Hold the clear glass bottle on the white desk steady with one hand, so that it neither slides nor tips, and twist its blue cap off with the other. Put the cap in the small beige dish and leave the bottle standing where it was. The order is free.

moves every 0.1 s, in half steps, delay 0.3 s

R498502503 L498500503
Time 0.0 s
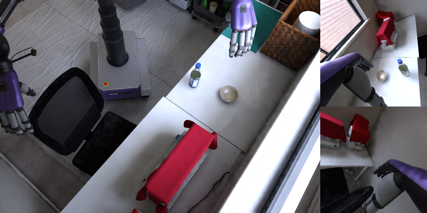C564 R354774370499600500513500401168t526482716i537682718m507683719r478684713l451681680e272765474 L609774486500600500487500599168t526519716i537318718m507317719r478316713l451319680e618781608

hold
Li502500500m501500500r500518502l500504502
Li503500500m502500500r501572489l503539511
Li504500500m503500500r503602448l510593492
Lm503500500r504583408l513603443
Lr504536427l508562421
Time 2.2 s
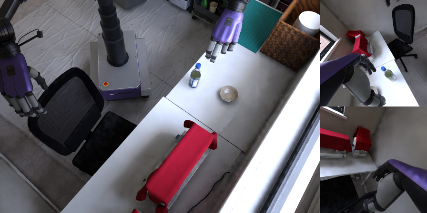C564 R374760383513599500512498401107t526516718i537648719m507649719r478649713l452664688e279765470 L588779474503600504545495589109t526491718i542357720m511355719r483430616l463432604e623768601

R582508557506498485500t500498500i501500500m500499500 L482504494496544505500t500489500i500503500m500505500e488514429
R582508557506498485500i500501500l500496500 L484502495496542502500t500489500e484516421
R584510558506498485500l500498500 L484502495497544500500t500500499i500502500m500501500e484512418
R585508556505498484500t500499500 L485504494500544500500t500493499i499505499m500505499r500499497l500500498e490490423
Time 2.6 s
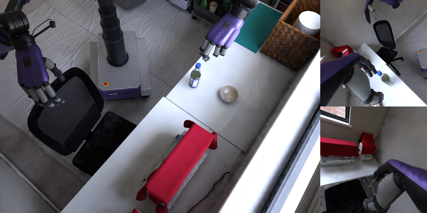C564 R393760395524597501511498401098t526521718i537644719m507646719r478647713l452654691e287769469 L584780471501600501575499566084t526478718i542368720m511367719r483430616l463432604e622768592

R585508556505496484500 L485502494500544500500t500496500i499500500m501500500r500500499l500500501e493476430
R584510558505496484500 L486502495497544500500i500499500m500499500l500500501e492476431
R583508560504498485500 L486502495497544500500t500496500i501500500m500501500l501500500e489478432
R583508560504498485500 L484504495499544502500t500499500i501499500m500499500l501500500e486478429
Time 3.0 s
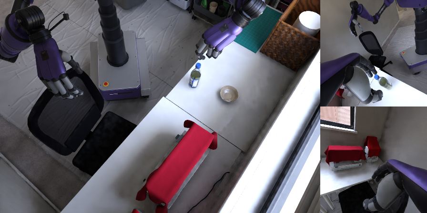C564 R412761407535594503511499401102t526518718i537646719m507646719r478647713l452651691e297776468 L581781470501600501594499535071t526469717i541373719m511372719r483430615l463431603e621767580

R584508558505498484500 L485502494499542502500i500499500e482478427
R581510556505498484500 L485502494498542499500e481478426
R582510557504498485500e552528507 L484502495498544499500e478480423
R576508552502498487500e526504499 L484502495498540499500e479474432
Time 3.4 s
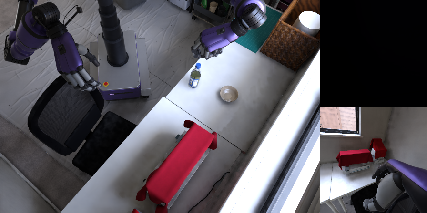C564 R432762419545589504511499401102t526518718i537646719m507646719r478647713l452651691e308783468 L578782468500600501600500498069t527466717i542371719m511371719r483430615l463432604e620760569

R564506545502498487500e516500499 L486502495498534499500e486458445
R553504540502498487500e516506502 L487500498500530497500e489446454
R549510534502498487500e506500499 L490500497498528499500e490444457
R552514531501498488500e507502500 L488500496498528499500e488442459
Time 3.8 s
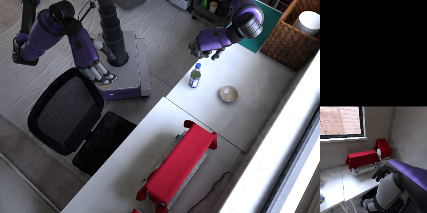C564 R451764430554584506512500401102t526518718i537646719m507646719r478647713l452651691e318787469 L575783466499600500594501465070t527466717i541370719m511369719r483430615l463432604e618753558

R550516530501498488500e514510505 L490502497498528499500e484442458
R550518530501498488500e506502502 L488500496498528499500e482442457
R550524527501500488500e508506503 L488500496497528500500e479440454
R552528524504500488500e522526511 L488500496498530499500e476440452
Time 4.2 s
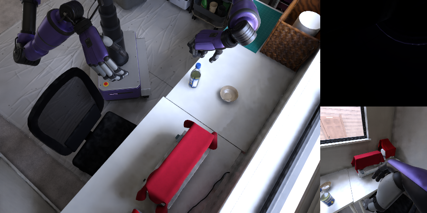C564 R464766438561579507512500401102t526518718i537646719m507646719r478647713l452651691e320786468 L573783465500600501583500444070t527466717i541370719m511369719r483430615l463432604e617740553

R556534525502500487500e532542521 L488500496498532499500e471438448
R560542523502500487500 L486500495500536500500e465436446
R564548521501500486500 L485500496500538500500e460432443
R570558520501500486500 L484500495500540497500e454430438
